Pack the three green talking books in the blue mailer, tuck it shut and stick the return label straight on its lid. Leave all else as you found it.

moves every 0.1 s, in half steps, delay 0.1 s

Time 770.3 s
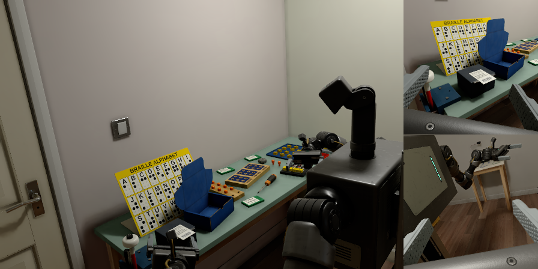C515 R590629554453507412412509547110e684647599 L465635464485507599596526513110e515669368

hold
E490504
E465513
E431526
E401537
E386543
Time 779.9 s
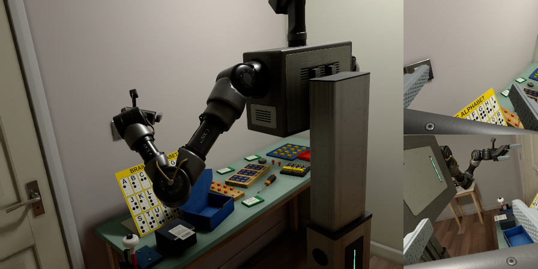C515 R579551625438507422422509562110e680570653 L440557558503507600597526496110e473592455

B519501572
B517501564
B515501558
L502498501 B512501548
B510501537
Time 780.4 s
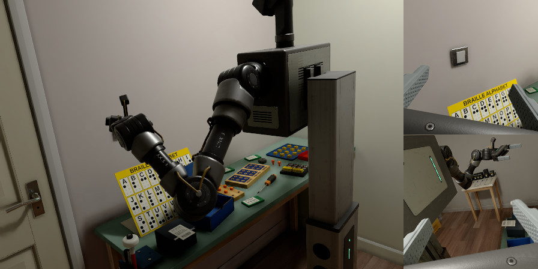C515 R550551627459507409409509541110e641570678 L432557527478507597595526519110e489592436

B507500524
L503498502 B504500514
R506500502 L502500504
hold
hold
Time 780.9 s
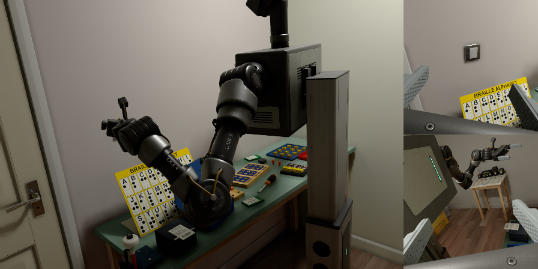C515 R539551626467507406406509533110e626570685 L430557517470507595593526527110e495592430

hold
R497500500
hold
hold
L502498501
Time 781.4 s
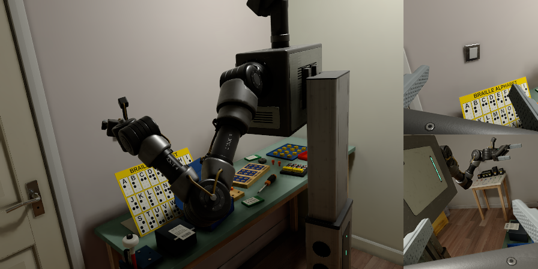C515 R540551626467507406406509534110e627570685 L430557517470507595593526527110e494592431

hold
hold
hold
R502512511501506496500 L497508508494504501500
R504524525502512491500 L494518518487508500500
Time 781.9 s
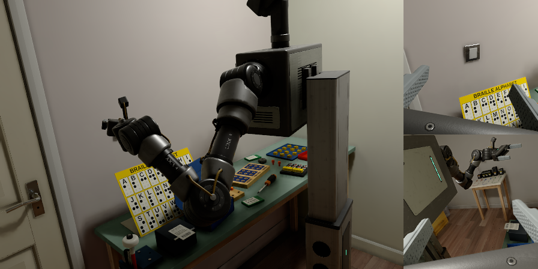C515 R540551626467507406406509534110e627570684 L430557517470507595593526527110e494592431

R507544548502524487500 L489530534478514499500
R509558562503530482500 L488540546471518498500
R512570571503536480500 L486548552466520499500
R509570574502536477500 L485550554464522501500
R509572574502536477500 L482552551464522501500
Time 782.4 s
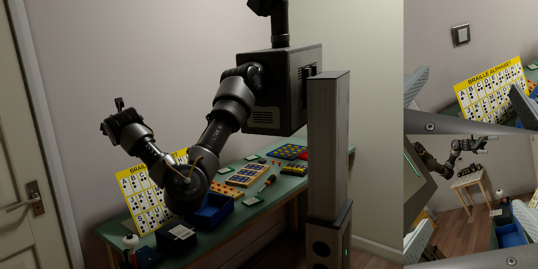C515 R542563639448514415418520553110e641564682 L428566527483527595595529509110e483581429

R509570574502536477500 L483550550464522501500
R512568571504536478500 L484548545466520499500
R511566568504534478500 L485544544466518499500e422436541
R511566568503534480500 L483544542467518500500
R512568571503534480500 L484546545467520500500
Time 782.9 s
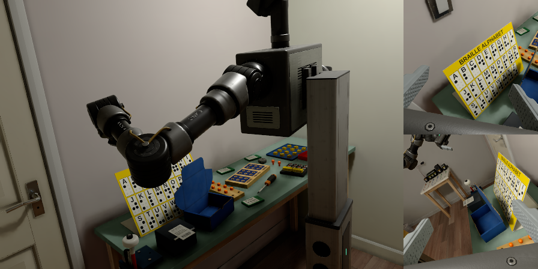C515 R545580656430527434441531575110e654555678 L424577538499553585595528484110e464562433

R512568574504536478500 L483548547466522499500e423478593
R514570575504536478500 L484548548464522498500e426472599
R515572576504536478500 L483546547463522500500e431462603
R517574575504536478500 L484546548464522501500e438460606
R517572578504538475500e507516488 L484546548464522501500e444446605
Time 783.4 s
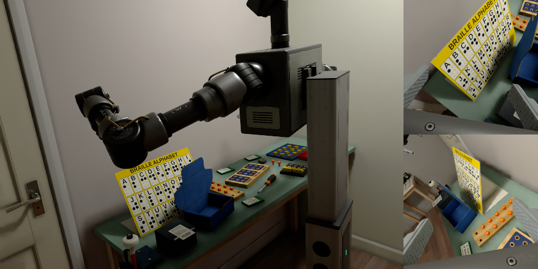C515 R548596673420542456471537588110e660556674 L420589549513574566590520461110e446556455

R517574578502538477500e504518491 L483548547463522500500e451434609
R517572578502538477500 L482546544463522500500e458428613
R518574576504536478500 L481546543463522503500e464426623
R520570577505538476500 L484540538469518502500e475438614
R521572578504538478500 L487530528476514502500e490458590
